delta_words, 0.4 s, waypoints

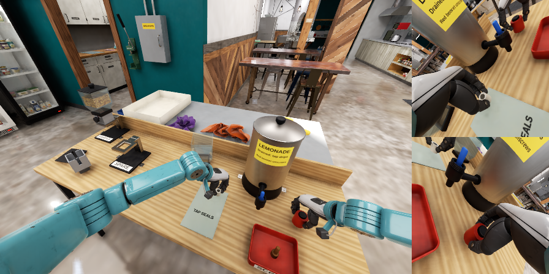R 340 563 293, 0 100 0, -13 0 99, 36, tips 15 21 124, 24 71 125, 7 72 125. L 51 544 393, 0 100 0, -79 0 -61, 12, tips 15 -31 124, 24 -58 126, 6 -58 125. Base. Camera 1409, 0 58 82, 100 0 0

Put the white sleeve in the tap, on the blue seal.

R up 67 close 14t501514497i499493499m500492498 L right 13 up 90 near 5 tipaway 0 close 12t501488497i498506498m500504498 B500500500
